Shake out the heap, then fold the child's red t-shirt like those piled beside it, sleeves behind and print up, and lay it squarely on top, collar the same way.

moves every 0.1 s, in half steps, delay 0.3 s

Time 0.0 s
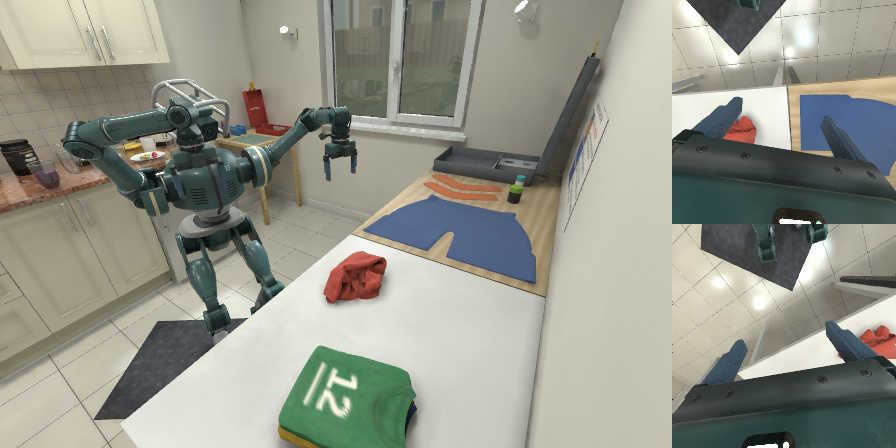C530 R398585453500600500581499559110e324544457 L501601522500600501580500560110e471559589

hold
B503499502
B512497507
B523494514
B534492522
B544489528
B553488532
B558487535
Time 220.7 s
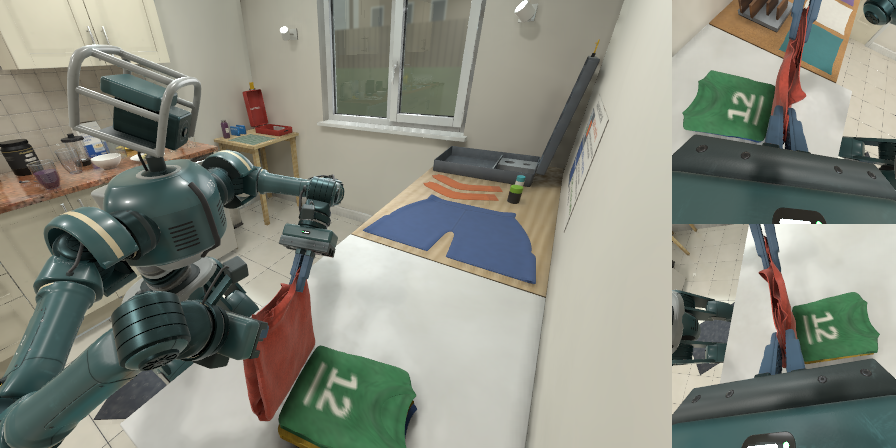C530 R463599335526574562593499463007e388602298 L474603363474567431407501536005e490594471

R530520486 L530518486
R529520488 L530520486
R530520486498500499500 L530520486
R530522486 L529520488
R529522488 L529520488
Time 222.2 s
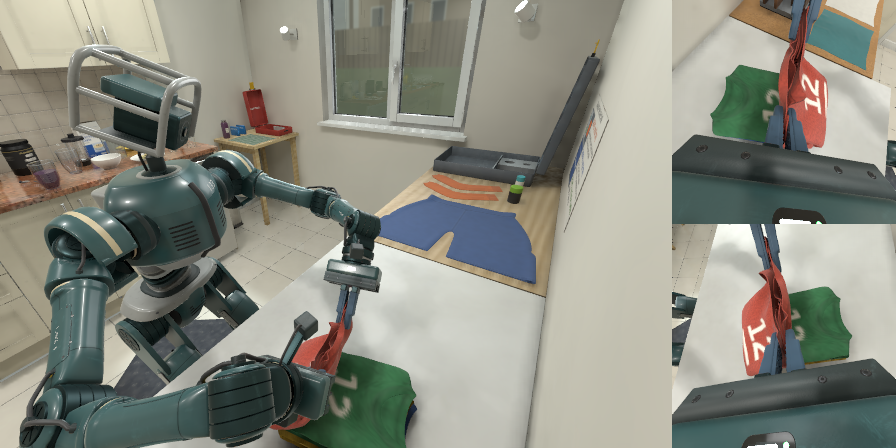C530 R487616325528574561593496463007e404605305 L498620353475567430407503536005e487600461

R525526489499500497500 L526526490499500497500
R525526489499500496500 L526526491497500497500
R526528491499500496500 L526526490497498495500
R524528491497500495500 L526526490499498496500
R524528491497500495500 L526528490499500496500
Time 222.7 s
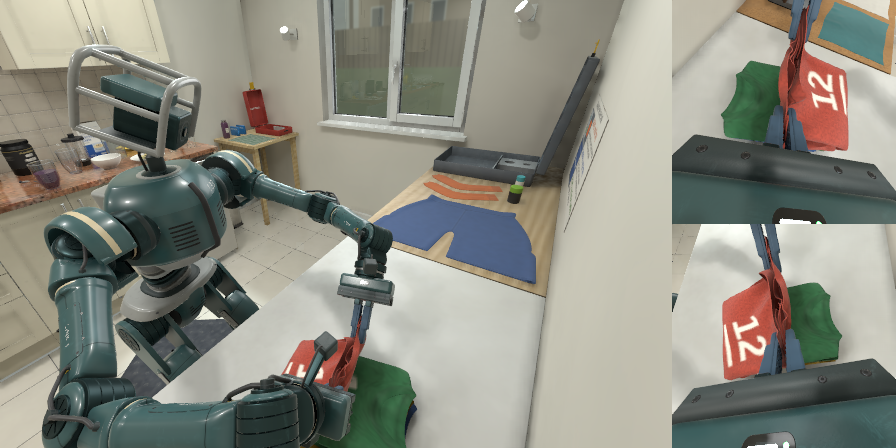C530 R494623322529574560593493463007e408605308 L505627350477567429407506536005e486601457

R524528491497502495500 L524528491497500495500
R524528491497502495500 L524528491497498495500
R521528492497500495500 L522528490497498495500
R520522492 L520522492497500495500
R514516494499500497500 L514516494
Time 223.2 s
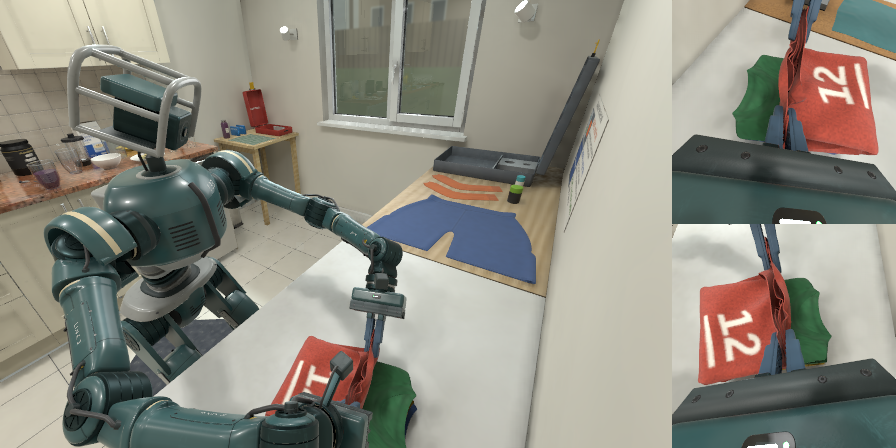C530 R501631320533574559592488463007e413606311 L512635348480567428407511536005e483603451

L509508497
L503502499501498498500
R500500500 L500500500
hold
hold
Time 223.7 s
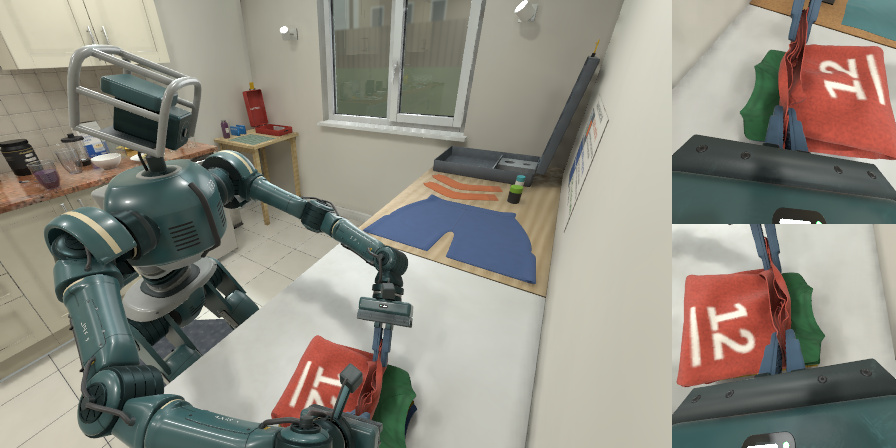C530 R504635319535573558592486463007e416606313 L516639346481566427408514536005e481603447

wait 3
R503502499 L503502499
R507506498499500497500 L507506498499500497500
R509510499499500496500 L509508497
R509512499499500496500 L511512497497500497500
R511512497497500495500 L512512495497500495500
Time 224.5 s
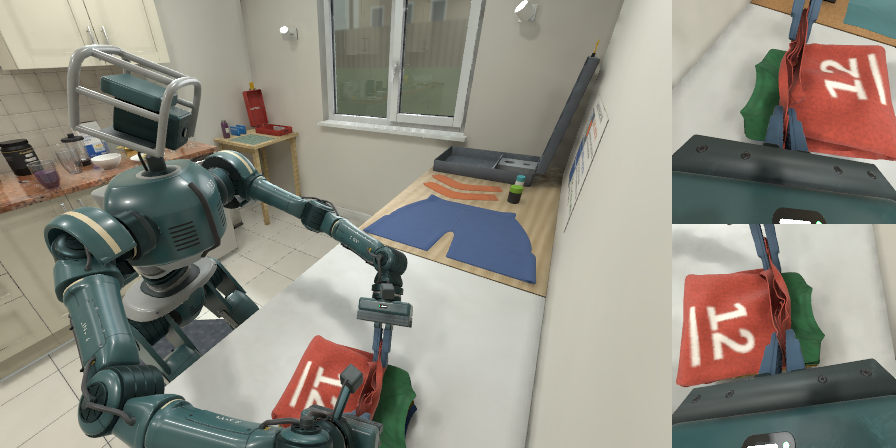C530 R504636318535573558592485463007e416606313 L516640346482567427408514536005e481603447

R512512495497500495500 L512514495499500496500
R512512495497500495500 L512512495497500495500
R512512495497500495500 L514514496498498493500
R514512496497500495500 L514514494498498493500
R514512494498500493500 L514516494498500493500
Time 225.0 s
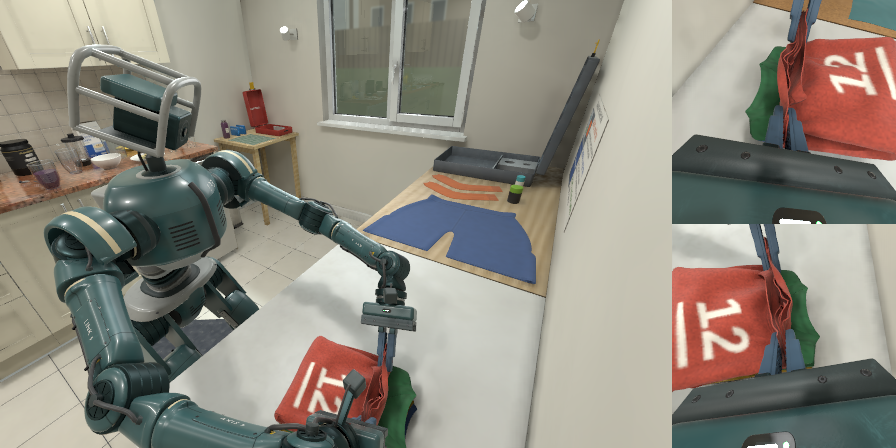C530 R507639318538573557591481463007e417606314 L518642345484566426409518536005e480603444

R512510495498500493500 L514514494498500493500
R508508496 L514514496
R505504497499500497500 L509512499501498496500
L504512499
R503504499
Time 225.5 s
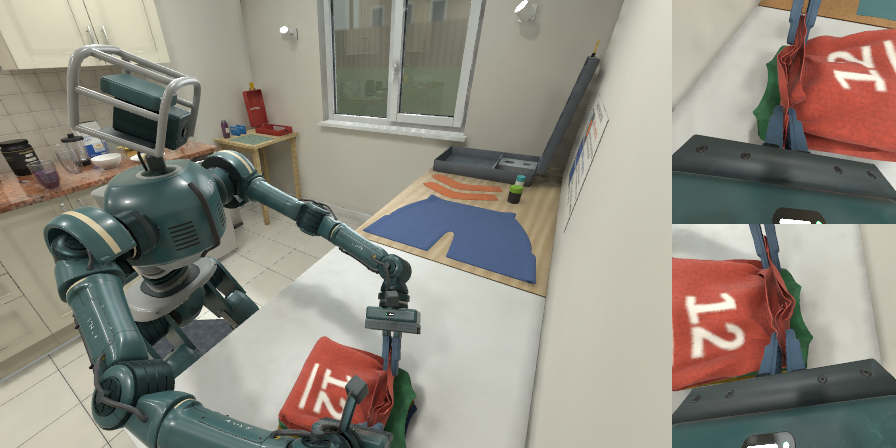C530 R510641317542572556590475464008e419607316 L521644344487564425410524536005e479603442

hold
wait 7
R501498498 L502508501
R498494499499500502510 L502508501503500499513
L502508501
L500506500501500498500
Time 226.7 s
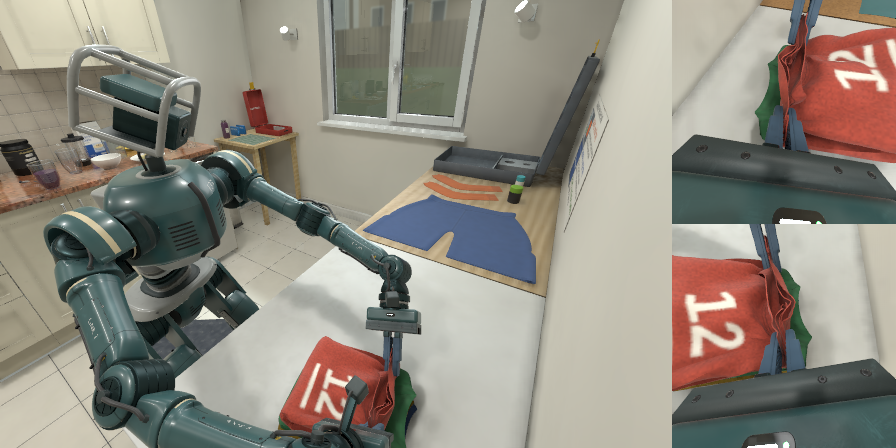C530 R510641317542571556590475464008e419607316 L522644344488565425410524535005e479603441

hold
R503498499500500500512 L500506500503500499512
R508496496499500497500 L507504498501500498500
R514494496499500496516 L512502495499500497516
R519494493498500493500 L516500495498500493500
